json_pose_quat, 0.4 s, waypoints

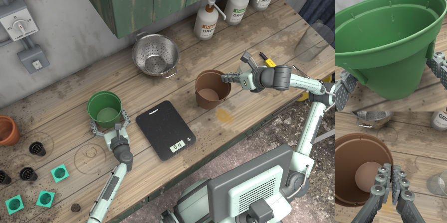R 500 -221 219, 61 10 -79, 1 -99 -12, 3. L 680 199 37, 93 -16 -34, -17 -99 0, 107. Camera 210 298 1116, 30 -27 -92, -55 -83 6
{"right": {"position": [0.500, -0.221, 0.219], "rotation": [0.058, -0.946, 0.013, -0.320], "gripper": 0.003}, "left": {"position": [0.680, 0.199, 0.037], "rotation": [0.048, 0.816, -0.070, 0.572], "gripper": 0.107}}

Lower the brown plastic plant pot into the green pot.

{"right": {"position": [0.569, -0.098, 0.254], "rotation": [0.087, -0.943, -0.059, -0.316], "gripper": 0.000}, "left": {"position": [0.681, 0.199, 0.037], "rotation": [0.048, 0.816, -0.071, 0.572], "gripper": 0.103}}
